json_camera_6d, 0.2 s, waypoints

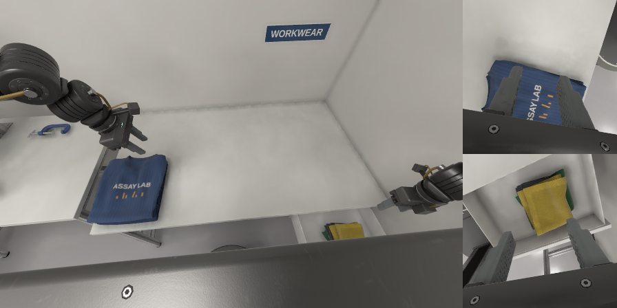R 558 185 586, 0 57 82, 100 5 -3, 61. L -298 -31 562, 25 41 88, 10 89 -45, 41. Base. Head -5 55. Camera 1574, 0 -57 -82
{"right": {"position": [0.558, 0.185, 0.586], "rotation": [0.065, -0.820, 0.569, 0.998, 0.055, -0.035], "gripper": 0.061}, "left": {"position": [-0.298, -0.031, 0.562], "rotation": [0.964, -0.197, -0.178, 0.099, 0.888, -0.448], "gripper": 0.041}, "base": [0.000, 0.000, 0.000], "head": [-0.086, 0.961]}

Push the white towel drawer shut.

{"right": {"position": [0.549, 0.211, 0.600], "rotation": [0.178, -0.818, 0.547, 0.984, 0.153, -0.090], "gripper": 0.058}, "left": {"position": [-0.298, -0.031, 0.562], "rotation": [0.964, -0.197, -0.178, 0.099, 0.888, -0.448], "gripper": 0.041}, "base": [0.000, 0.000, 0.000], "head": [-0.084, 0.960]}
